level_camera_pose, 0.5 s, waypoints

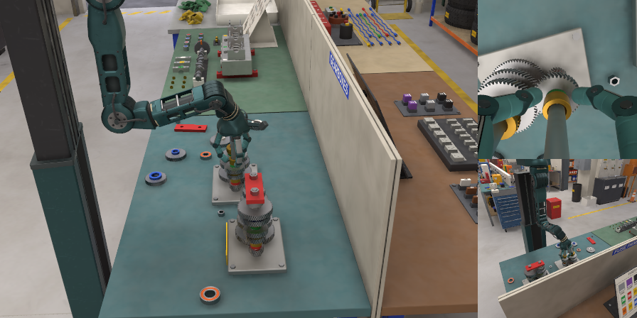R -41 785 1362, 0 100 0, -69 0 -72, 38, tips 0 -28 152, 24 14 152, -24 14 152. Base. Camera 914, -2 50 87, 100 4 0
R490696590500600500431500428038t500500500i500500500m500500500 B500500500

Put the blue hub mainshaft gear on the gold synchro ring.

R485680589501600502441502419078t500480500i518510500m482510500
